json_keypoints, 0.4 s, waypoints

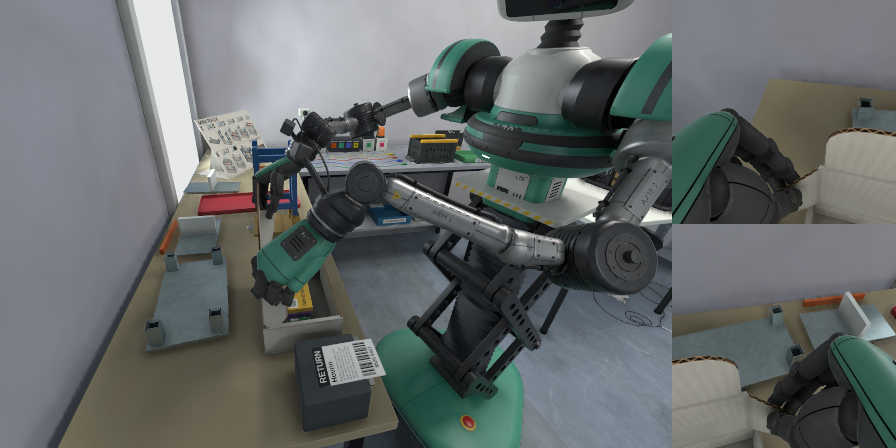R 570 -222 189, 28 37 -89, 65 -75 -11, 0, tips 14 39 124, 21 52 125, 4 54 125, -13 55 122, -27 50 110. L 634 20 189, 6 -45 -89, -94 -31 10, 0, tips 15 -38 124, 20 -52 125, 5 -52 125, -13 -51 123, -28 -49 109. Base. Camera 735 396 501, -44 -77 -47, -88 48 4
{"right": {"points": [536.2, -266.7, 295.2, 563.2, -214.8, 190.0, 576.3, -229.8, 187.8], "thumb": [14.4, 38.6, 124.2], "index": [20.9, 52.0, 125.1], "middle": [3.6, 54.0, 124.8], "ring": [-13.1, 54.5, 122.1], "little": [-27.3, 50.4, 109.6]}, "left": {"points": [627.5, 74.5, 295.8, 624.7, 16.9, 190.1, 643.6, 23.2, 188.1], "thumb": [15.0, -37.7, 124.2], "index": [20.4, -51.5, 125.0], "middle": [4.5, -52.1, 124.5], "ring": [-12.9, -50.5, 122.7], "little": [-27.6, -49.0, 109.3]}, "base": [0.0, 0.0, 0.000]}

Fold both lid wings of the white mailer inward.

{"right": {"points": [511.7, -252.0, 287.6, 555.1, -202.2, 186.9, 563.6, -220.0, 183.7], "thumb": [16.0, 48.3, 120.7], "index": [20.6, 46.9, 123.0], "middle": [3.8, 51.7, 123.8], "ring": [-12.2, 49.8, 120.3], "little": [-27.2, 50.3, 109.6]}, "left": {"points": [598.9, 74.0, 289.0, 611.6, 9.7, 187.9, 628.0, 20.7, 185.0], "thumb": [16.3, -49.2, 120.4], "index": [20.1, -46.3, 123.0], "middle": [4.6, -50.3, 123.7], "ring": [-12.0, -45.9, 120.8], "little": [-27.5, -49.7, 109.3]}, "base": [-0.1, 0.1, 0.000]}
